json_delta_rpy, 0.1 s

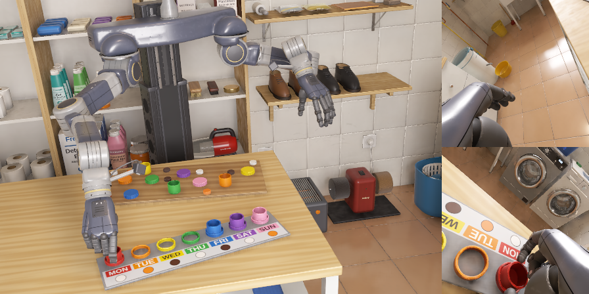R 700 -466 20, 0 0 -100, 96 -28 0, 25, tips 17 19 107, 17 73 108, 6 45 63, -10 43 56, -22 42 51. L 463 278 113, 0 0 -100, -100 1 0, 96, tips 15 12 123, 21 -106 124, 4 -106 125, -13 -107 122, -28 -104 102. Base. Camera 1666 -649 691, -82 41 -40, 47 88 -7

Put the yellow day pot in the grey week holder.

{"right": {"position": {"x": -0.2, "y": 0.1, "z": 6.6}, "rotation": {"roll": 0.0, "pitch": 0.0, "yaw": -0.5}, "grip": 0.38, "thumb": {"thumb_x": -0.2, "thumb_y": 1.7, "thumb_z": -0.9}, "middle": {"middle_x": 0.0, "middle_y": -1.0, "middle_z": 2.0}, "ring": {"ring_x": 0.0, "ring_y": 1.0, "ring_z": 0.0}, "little": {"little_x": 0.0, "little_y": 0.0, "little_z": -1.0}}}
